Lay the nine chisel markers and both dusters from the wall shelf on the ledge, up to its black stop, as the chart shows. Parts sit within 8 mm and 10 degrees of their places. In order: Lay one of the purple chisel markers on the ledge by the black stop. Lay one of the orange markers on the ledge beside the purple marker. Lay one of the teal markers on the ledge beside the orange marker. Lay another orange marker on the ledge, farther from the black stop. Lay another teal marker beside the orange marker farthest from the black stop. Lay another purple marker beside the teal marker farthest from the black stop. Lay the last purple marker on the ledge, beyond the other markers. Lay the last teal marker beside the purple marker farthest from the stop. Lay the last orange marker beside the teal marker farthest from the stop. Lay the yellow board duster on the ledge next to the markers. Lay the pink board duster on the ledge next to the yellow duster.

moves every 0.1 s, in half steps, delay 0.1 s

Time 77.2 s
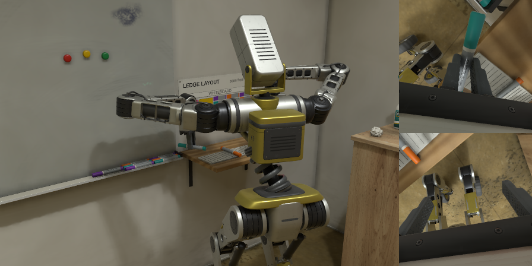C516 R580606663500600500597500522110e652553669 L489632659508598516542482589017e433572605

L399498461509464497500
L399500461511464498500
L400502459511464498500
L402504461512464500500
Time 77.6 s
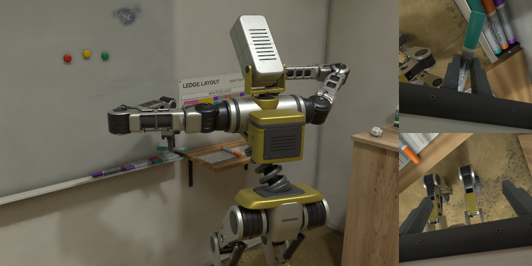C516 R580606663500600500597500522110e652553669 L468631650505596526516473595017e431579576

L401508462512464500500e535532401
L399510461511464502500e538530415
L402512461511464502500e540526423
L402514461511464502500e538518437
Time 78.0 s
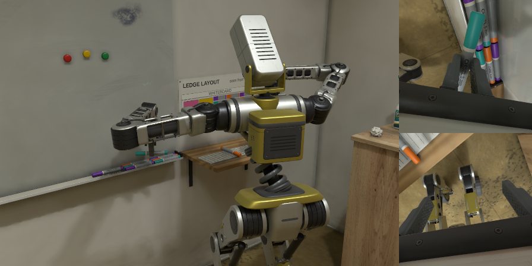C516 R580606663500600500597500522110e652553669 L446633642497594535491465593017e438586553

L399516461512464503500e537516446
L400516459511464505500e535516453
L400516459511464505500e530516465
L401514462511464505500e522512476
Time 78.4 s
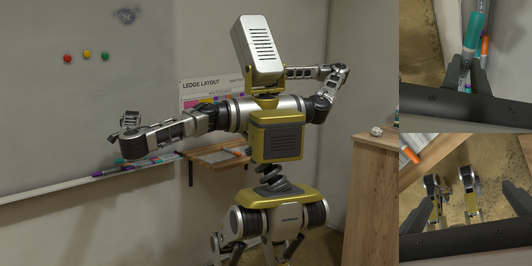C516 R580606662500600500597500522110e652553669 L424636633484590540467457584017e446590541

L411514464508468505500e516508482
L425512469508472505500e512508489
L454508480505482503500e507504493
Le502500497
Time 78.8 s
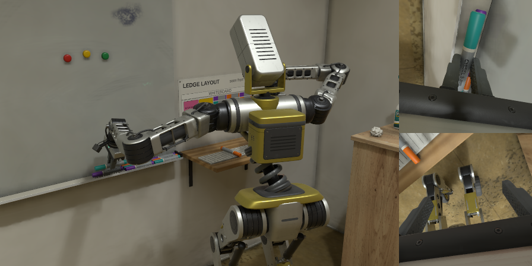C516 R580606662500600500597500522110e652553669 L406639625472587541451450571017e450592537

hold
hold
hold
hold
L496514507
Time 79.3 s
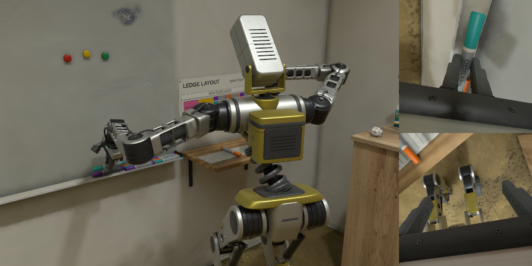C516 R580606663500600500597500522110e652553669 L406639625472587541450450571017e451592536

L491526513
L492532516
L493528515
L496520514
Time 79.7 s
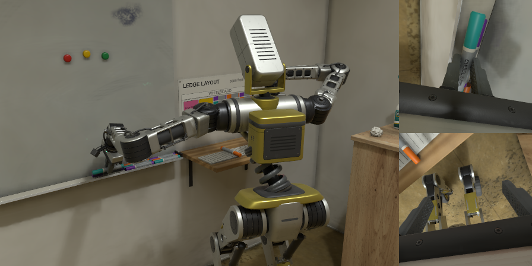C516 R580606663500600500597500522110e652553669 L404645628472587541450450571017e448591539

L497512512
L496506514
L497502515e492504512
L499500509
